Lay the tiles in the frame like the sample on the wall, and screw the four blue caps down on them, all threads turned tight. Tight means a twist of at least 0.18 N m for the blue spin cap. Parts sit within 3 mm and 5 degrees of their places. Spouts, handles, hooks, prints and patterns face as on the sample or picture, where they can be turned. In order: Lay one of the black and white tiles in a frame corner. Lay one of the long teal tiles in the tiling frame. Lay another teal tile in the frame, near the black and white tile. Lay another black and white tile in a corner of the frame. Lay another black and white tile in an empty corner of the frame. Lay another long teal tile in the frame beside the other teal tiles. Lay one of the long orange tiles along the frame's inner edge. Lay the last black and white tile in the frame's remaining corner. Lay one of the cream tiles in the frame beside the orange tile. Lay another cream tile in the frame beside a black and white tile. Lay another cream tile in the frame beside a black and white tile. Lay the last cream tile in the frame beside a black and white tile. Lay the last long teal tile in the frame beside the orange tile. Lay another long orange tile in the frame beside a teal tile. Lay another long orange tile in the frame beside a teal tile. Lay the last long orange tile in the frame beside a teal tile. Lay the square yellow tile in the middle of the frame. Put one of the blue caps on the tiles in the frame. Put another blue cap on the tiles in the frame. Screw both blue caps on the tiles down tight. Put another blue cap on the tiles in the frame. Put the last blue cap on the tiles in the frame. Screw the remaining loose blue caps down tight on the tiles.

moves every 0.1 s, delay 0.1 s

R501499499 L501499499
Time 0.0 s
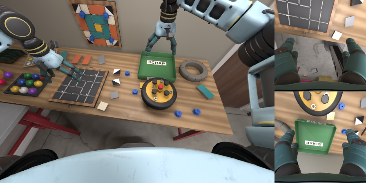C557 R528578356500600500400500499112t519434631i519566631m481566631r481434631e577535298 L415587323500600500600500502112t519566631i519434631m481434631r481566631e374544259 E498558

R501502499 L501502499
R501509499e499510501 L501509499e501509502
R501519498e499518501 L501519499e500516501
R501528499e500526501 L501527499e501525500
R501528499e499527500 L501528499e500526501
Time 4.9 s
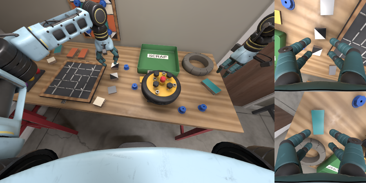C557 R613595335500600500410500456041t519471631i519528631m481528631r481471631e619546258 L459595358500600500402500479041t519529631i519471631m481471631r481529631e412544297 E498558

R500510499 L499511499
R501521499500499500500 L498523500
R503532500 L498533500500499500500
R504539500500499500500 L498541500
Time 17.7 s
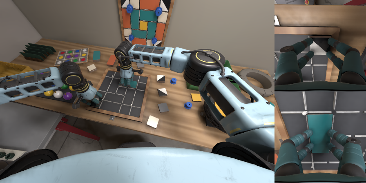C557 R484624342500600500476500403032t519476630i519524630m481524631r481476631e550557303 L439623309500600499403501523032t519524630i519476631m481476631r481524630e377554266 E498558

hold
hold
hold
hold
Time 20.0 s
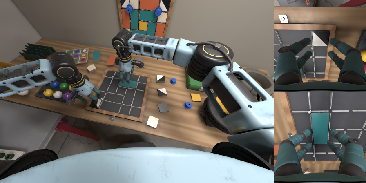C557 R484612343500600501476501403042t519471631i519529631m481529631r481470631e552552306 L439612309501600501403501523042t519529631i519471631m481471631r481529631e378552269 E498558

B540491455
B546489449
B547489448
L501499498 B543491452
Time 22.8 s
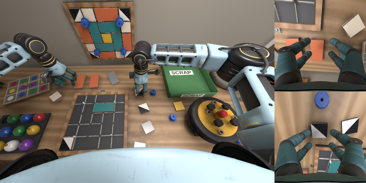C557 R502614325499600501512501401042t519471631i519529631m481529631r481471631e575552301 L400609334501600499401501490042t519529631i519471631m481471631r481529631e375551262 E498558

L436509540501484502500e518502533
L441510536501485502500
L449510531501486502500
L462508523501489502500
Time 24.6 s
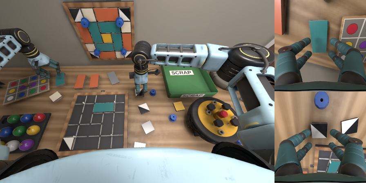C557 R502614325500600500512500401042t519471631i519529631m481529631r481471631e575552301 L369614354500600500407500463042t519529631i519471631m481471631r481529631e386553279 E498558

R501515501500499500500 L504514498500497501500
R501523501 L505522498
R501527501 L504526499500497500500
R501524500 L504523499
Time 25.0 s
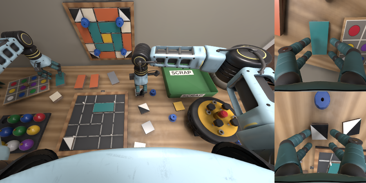C557 R502618325500600500512500401042t519471631i519529631m481529631r481471631e574553301 L370618354500600500408500461042t519529631i519471631m481471631r481529631e386554279 E498558

R501518500t500505500i500495500m500495500r500505500 L502518499t500495500i500505500m500505500r500495500
R501511499 L502511498
R501506499t500505500i500495500m500495500r500505500 Lt500494500i500505500m500505500r500495500
R501503499t500503499i500496499m500496499r500504499 Lt500497499i500505499m500505499r500495499
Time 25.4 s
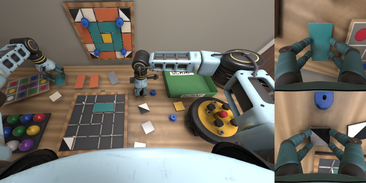C557 R502624325500600500513500401036t519475631i519527631m481527631r481474631e574556301 L370624354500600500408500460036t519526631i519473631m481473631r481526631e387557280 E498558

Rt500510497i500486496m500485496r500515496 L501502499t500489497i500517495m500517495r500483495
Rt500516495i500477492m500477492r500523492 Lt500482494i500527490m500527490r500474490
Rt500516495i500476492m500476492r500524491 Li500526490m500526490
Rm500476491 Lt500484494i500524491m500524491r500476491
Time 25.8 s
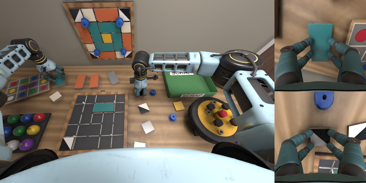C557 R502625326500600500513500401032t519476631i519524631m481524631r481476631e573557301 L370624355500600500408500460032t519524631i519476631m481476631r481524631e387558281 E498558

Ri500477492 Lt500485495i500523492m500523492r500478492
R501501499m500477492 L501501499i500522492m500522492
R501496499t500515495i500478492r500523492 L501497499r500479493
R501489499 L501490499t500486496i500521493m500521493
R501477499 L501477499
R501467499 L501463498
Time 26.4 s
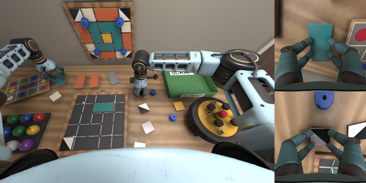C557 R502622325500600500513500401032t519476631i519524631m481524631r481476631e574555301 L370622354500600500408500460032t519524631i519476631m481476631r481523631e387557279 E498558

R502466498 L502454497r500480493
R502472498 L502452498
R501483498 L501460499i500520493m500520493
L501471499t500487496e501487503
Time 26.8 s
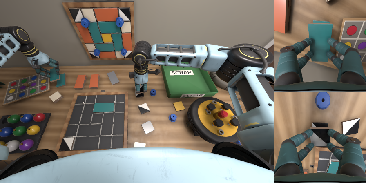C557 R502614325500600500512500401032t519476631i519524631m481524631r481476631e575552301 L370610354500600500408500460032t519524631i519476631m481476631r481523631e386553279 E498558

Rm500478492r500522492 L501483499
R501498499
hold
L502497498
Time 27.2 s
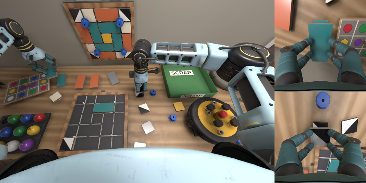C557 R502613325500600500513500401032t519476631i519524631m481524631r481476631e575551301 L370605354500600500408500460032t519524631i519476631m481475631r481523631e386550279 E498558

hold
hold
B499499501
B494494510
B485484527
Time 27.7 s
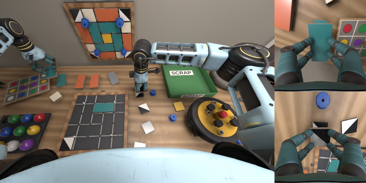C557 R502613325500600500513500401032t519476631i519524631m481524631r481476631e575551300 L370606354500600500408500460032t519524631i519476631m481475631r481523631e386550278 E498558

B475474544
B467466556
B465463561
B467464559
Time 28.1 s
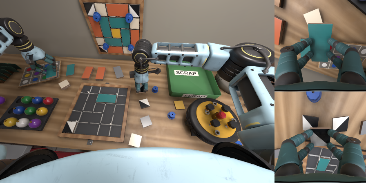C557 R503612325500600500513500401032t519476631i519524631m481524631r481476631e576551301 L371605354500600500408500460032t519524631i519476631m481475631r481523631e385550278 E498558

B472471549
B481480533
B492492514
hold
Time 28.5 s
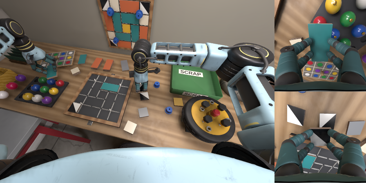C557 R502613326500600500513500401032t519476631i519524631m481524631r481476631e574552303 L370605355500600500408500460032t519524631i519476631m481475631r481523631e385550282 E498558

hold
hold
hold
hold
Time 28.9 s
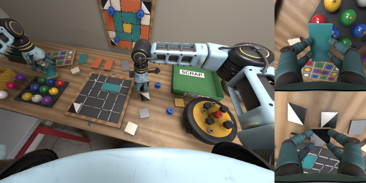C557 R502613325500600500513500401032t519476631i519524631m481524631r481476631e575551300 L370606354500600500408500460032t519524631i519476631m481475631r481523631e386550278 E498558

hold
hold
hold
hold
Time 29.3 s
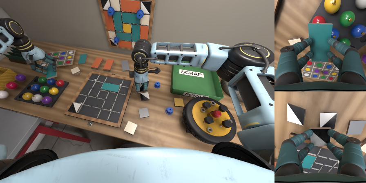C557 R502613325500600500513500401032t519476631i519524631m481524631r481476631e575551301 L370605354500600500408500460032t519524631i519476631m481475631r481523631e385550279 E498558

hold
hold
hold
hold
E492500
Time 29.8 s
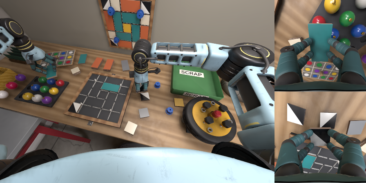C557 R502613325500600500513500401032t519476631i519524631m481524631r481476631e575551301 L370605354500600500408500460032t519524631i519476631m481475631r481523631e385550278 E498558

E474499
E454498
E449497
E463498
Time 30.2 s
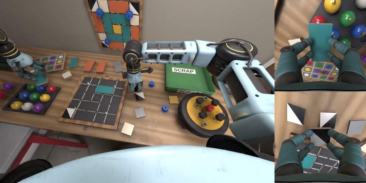C557 R491613325500600500524500403032t519476631i519524631m481524631r481476631e566552309 L357605339500600500414500449032t519524631i519476631m481475631r481523631e381550265 E491558

hold
hold
hold
hold
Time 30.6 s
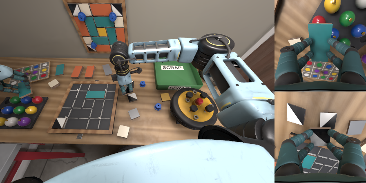C557 R482613324500600500533500406032t519476631i519524631m481524631r481476631e558552316 L347605325500600500419500441032t519524631i519476631m481475631r481523631e378550254 E486557

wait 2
R498499501500496500500 L507498497500505500500
R494499503500490500500 L515499494500512500500
R487499507500480500500 L529500489500525500500
R480500511500470500500 L543500483500537500500
R472500515500460500500 L559500478500550500500
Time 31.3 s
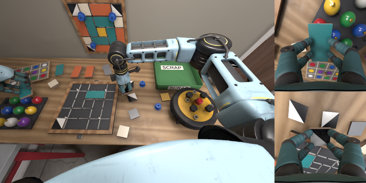C557 R480613325500600500541500409032t519476631i519524631m481524631r481476631e556552316 L350606323500600500413500450032t519524631i519476631m481475631r481523631e376550251 E486557

R466500519501452501500 L570501473500559500500
R462503521501448501500 L578503470500565500500
R461506522501446501500 L582505469500568499500e493501473
R464508520501449501500 L584508469499569499500e496501481
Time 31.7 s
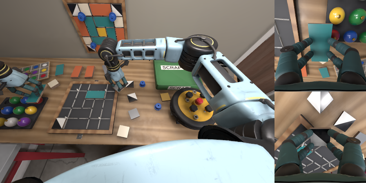C557 R470613331500600499578499438032t519476631i519524631m481524631r481476631e545552316 L369606316499600500400499506032t519524631i519476631m481475631r481523631e372551239 E486557

R469509517501454501500 L583511469499569499500e498500490
R477507513501465501500 L583513468499569499500
R485505509501475501500 L581514469499568499500
R492503504 L575516471499564499500
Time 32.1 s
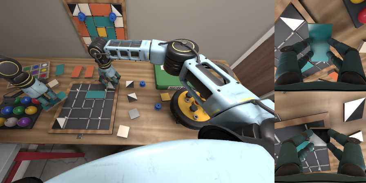C557 R460616338500600499599500484032t519476631i519524631m481524631r481476631e532554313 L395610307499600501430499572032t519524631i519476631m481475631r481523631e371551234 E486557

R497501502501493501500 L565517475499557499500
L549514481499545499500
L534511487499532499500
L519506492500519499500
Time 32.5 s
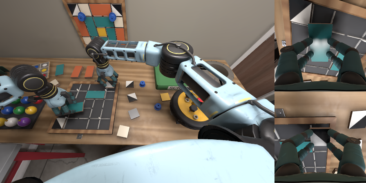C557 R457617339500600500600500496032t519476631i519524631m481524631r481476631e529555312 L415615298499600500487500599032t519524631i519476631m481475631r481523631e371553236 E486557

L509503496500509499500
hold
hold
L502499499
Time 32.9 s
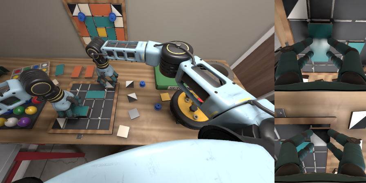C557 R457617339500600500600500496032t519476631i519524631m481524631r481476631e529555312 L420617297500600500503500600032t519524631i519476631m481475631r481523631e372554238 E486557

hold
R501500498
R502504497 L501503500
R502508496500499500500 L501508500
R502513497 L501513500
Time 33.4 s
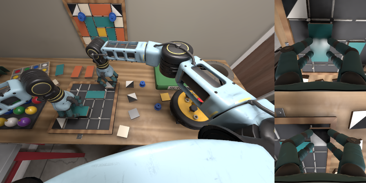C557 R457618339500600500600500496032t519476631i519524631m481524631r481476631e529555312 L420618297500600500503500600032t519524631i519476631m481476631r481523631e372554238 E486557

R502516498 L501516500
R502516499500500500500 L500515500
R501513499 L501513499
R501510499 L501509499
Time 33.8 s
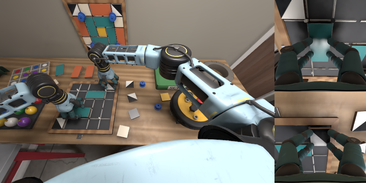C557 R457623338500600500600500497032t519476631i519524631m481524631r481476631e529557311 L420623297500600500503500600032t519524631i519476631m481476631r481523631e372556238 E486557

R501506499 L501506499e500498502
hold
hold
hold
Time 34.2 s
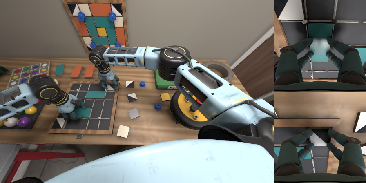C557 R457625339500600500600500497032t519476631i519524631m481524631r481476631e528558311 L420624297500600500503500600032t519524631i519476631m481476631r481523631e372556239 E486557

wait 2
Rt500513496i500480493m500480493r500520493 Lt500488496i500518494m500519494r500482494
R502499498t500506498i500490497m500489497r500510497 L502499499t500495498i500510497m500510497r500491497
Rt500498500i500501500m500501500r500499500 L502498499t500503500i500499500m500499500r500502500
R502497498t500495500i500505500m500505500r500495500 L502497499t500505500i500495500m500495500r500506500
R502493498t500494500i500506500m500506500r500494500 L502493499t500506500i500494500r500506500
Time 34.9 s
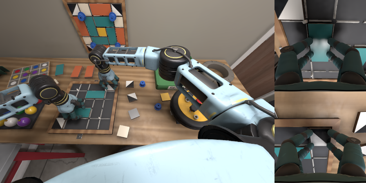C557 R457624338500600500600500497032t519476631i519524631m481524631r481476631e529558311 L420624297500600500503500600033t519524630i519476631m481476631r481524631e372555239 E486557

R503487499r500493500 L502487500500499500500i500495500
R508475498500499500500t500498500i500502500m500502500 L507476504500496500500t500502500i500498500r500502500
R517465498r500496500 L515466511500491500500
R537462497500497500500r500499500 L532466523500481500500
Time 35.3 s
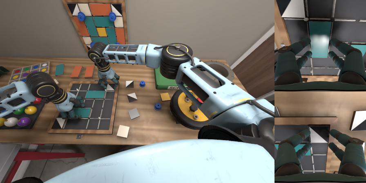C557 R458620338500600500600500497043t519471631i519529631m481529631r481470631e530557312 L421620297500600500501500600043t519530631i519471631m481471631r481529631e372554239 E486557

R558464495500496500500r500501500 L549472536500472500500
R573470494500494500500r500502500 L562480545500462500500
R581473493499493500500 L568485549500456500500e543496573
R583474491499493499500 L570490550500451500500
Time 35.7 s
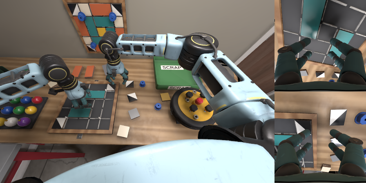C557 R475609337499600501600501502043t519471631i519529631m481529631r481470631e546551316 L435611308500600500471500596043t519530631i519471631m481471631r481529631e378553253 E486557

R584475490499492499500 L570494550500450500500
R584475490499492499500e577488483 L570498550501449500500
R584475491499492499500 L570502550501449500500
R584475491499492499500 L570508550501448500500
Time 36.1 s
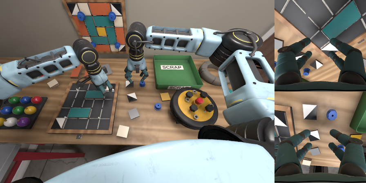C557 R500601334499600500599501510043t519471631i519529631m481529631r481471631e572547313 L456609324500600499426501567043t519530631i519471631m481471631r481529631e394552274 E486557

R584476491499492499500 L568513549501449500500
R583476491499492499500 L561517544501452500500
R582476491500492499500 L552518538502457500500
R582476490499493498500 L538516528502467500500
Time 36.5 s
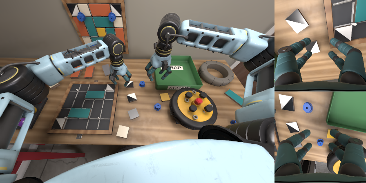C557 R526594331499600500598501519043t519471631i519529631m481529631r481471631e594546302 L477614339500600498402500519043t519530631i519471631m481471631r481529631e418555286 E486557

R582475491500493498500 L526511519502477500500
R582475491499492498500 L514507510502487500500
R582477491499492499500
R582486490499492499500
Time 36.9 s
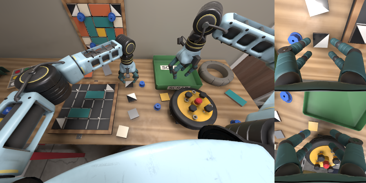C557 R551587328499600500596501527043t519471631i519529631m481529631r481471631e610546284 L486617345500600499400500494043t519530631i519471631m481471631r481529631e433557289 E486557

R583498490499492499500 L499500500501499500500
R582512491500492499500
R581523491500492499500e515512445 Le502501500
R580530491500492499500e510512449
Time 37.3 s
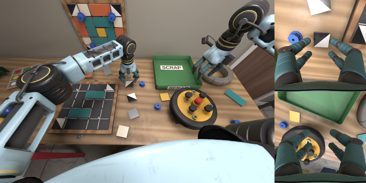C557 R577586325499600500594501535043t519471631i519529631m481529631r481471631e618549266 L486617345500600500400500493043t519530631i519471631m481471631r481529631e434557289 E486557

R579533491500492499500
R579535491500492499500
R579535491500493498500
R580535491500493498500e500503475
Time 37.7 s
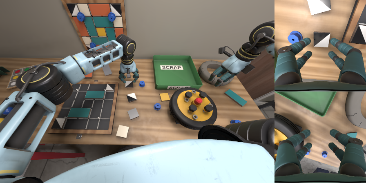C557 R601596323498600500590502543043t519471631i519529631m481529631r481471631e620552251 L486617346500600500400500493043t519530631i519471631m481471631r481529631e434557289 E486557

R579535490500492498500e500502482
R579535490500492499500e500502491
R578534490500492499500e499502495
R572531491501493498500e500503502
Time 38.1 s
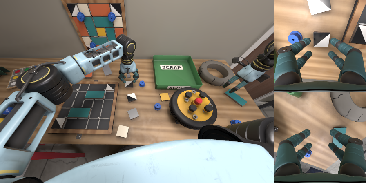C557 R625607320498600499587502550043t519471631i519529631m481529631r481471631e620552244 L486617346500600500400500493043t519530631i519471631m481471631r481529631e434557289 E486557

R563527492501494498500
R548521493501495498500
R533514495
R519508496500497498500
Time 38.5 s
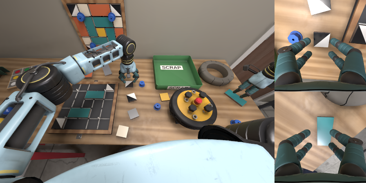C557 R644616318499600500583501555043t519471631i519529631m481529631r481471631e620553245 L486617346500600500400500493043t519530631i519471631m481471631r481529631e433557289 E486557

hold
hold
hold
R501499499
R500499499
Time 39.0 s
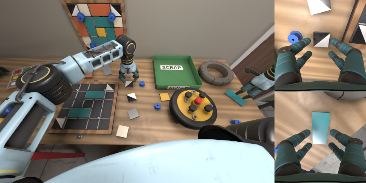C557 R647617317500600500582500557043t519471631i519529631m481529631r481471631e620553246 L486617346500600500400500493043t519530631i519471631m481471631r481529631e433557289 E486557

hold
hold
R498499499 L498500498
R497499499 L497500498
R496499499
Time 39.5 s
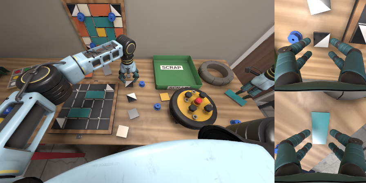C557 R647618317500600500582500557043t519471631i519529631m481529631r481471631e620553246 L486617346500600500400500493043t519530631i519471631m481471631r481529631e433557289 E486557

L497500499
hold
hold
hold
R500506498500503500500 L499507498500502500500
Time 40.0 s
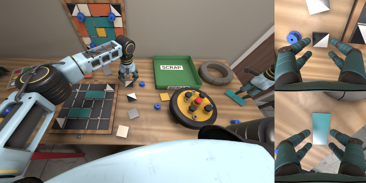C557 R647618317500600500582500557043t519471631i519529631m481529631r481471631e620553246 L485617346500600500400500493043t519530631i519471631m481471631r481529631e433557289 E486557

R500514498500504500500 L499515498500503500500
R500522499500505500500 L500522498500504500500
R500525499500504500500 L500525499
R499522499 L499522499500503500500
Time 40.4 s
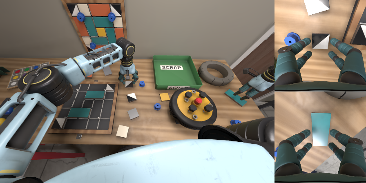C557 R647621317500600499584500554043t519471631i519529631m481529631r481471631e620553246 L485621346500600500400500495043t519530631i519471631m481471631r481529631e433559289 E486557

R499517499t500504500i500496500m500495500r500505500 L499517499t500496500i500505500m500505500r500496500
R499510498 L499511498
R499505498501500500500t500504500i500496500 L499506498t500496500m500505500r500496500
Rt500504500i500496500m500496500r500504500 Lt500496500i500504500m500504500r500496500
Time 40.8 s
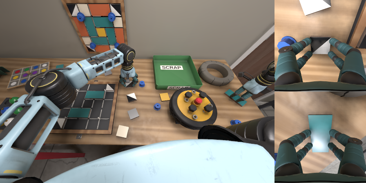C557 R647627317500600499585500552038t519473631i519527631m481526631r481473631e620553248 L485627346500600500400500498037t519527631i519474631m481474631r481527631e435562288 E486557

R499501499t500505499i500491498m500491498r500509498 Lt500495499i500508498m500509498r500492498
Rt500516495i500475491m500474490r500526490 Lt500484495i500526490m500526490r500475491
Rt500524489i500462481m500461480r500538480 Lt500475489i500538480m500538480r500462481
Rt500523491i500464483m500464482r500535483 Lt500476490i500537481m500537481r500463482
Rt500521492i500467485m500466484r500533485 Lt500477491i500535483m500535483r500465484
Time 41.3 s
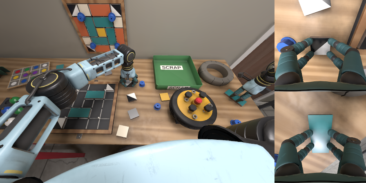C556 R647628318500600500585500552032t519477630i519525631m481524631r481477631e621553248 L485628346500600500400500498032t519524630i519476631m481476631r481524631e435563289 E486557

R500500499t500519493i500469487m500468486r500531486 L500501499t500479492i500533485m500533485r500467485
R500495499t500518493i500470488m500469487r500529487 L500495499i500532485m500532485r500468486e500493500
R499487499i500471488m500470487 L500487499t500480493i500531486m500531486r500469487e499490501
R498472499t500517494i500472489m500471488r500528488 L499472499
R493458498 L499460498t500481493i500530487m500530487r500470487
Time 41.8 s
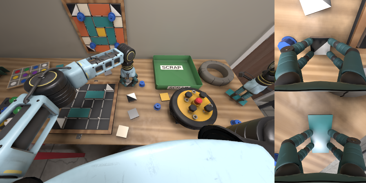C557 R647625317500600500585500552032t519477630i519525631m481524631r481476631e620553246 L485625345500600500400500498032t519524630i519476631m481476631r481524631e434560288 E486557

R476449498e500500490 L498460497
R458447498r500527489e500500488 L499467498
R442451499i500473489m500472488e500500490 L499479499r500471488
R433455499e500499494
